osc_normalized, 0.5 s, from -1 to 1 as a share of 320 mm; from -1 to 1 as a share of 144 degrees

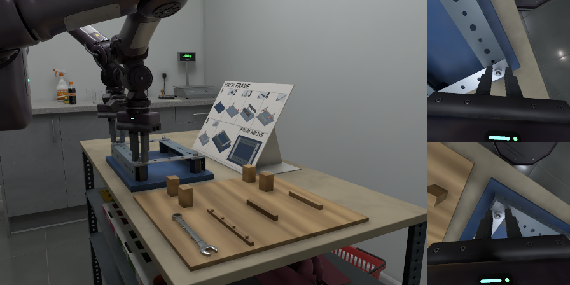R 384 -1 82, 0 0 -100, -58 82 0, 21. L 385 278 82, 0 0 -100, -84 54 0, 21. Base. Camera 149 -899 309, 44 87 -20, 89 -45 -1

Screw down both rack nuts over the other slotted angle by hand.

[0.000, 0.000, 0.002, 0.000, 0.001, 0.255, 0.62, -0.001, -0.001, -0.003, 0.000, 0.001, 0.252, 0.62, 0.000, 0.000, 0.000]
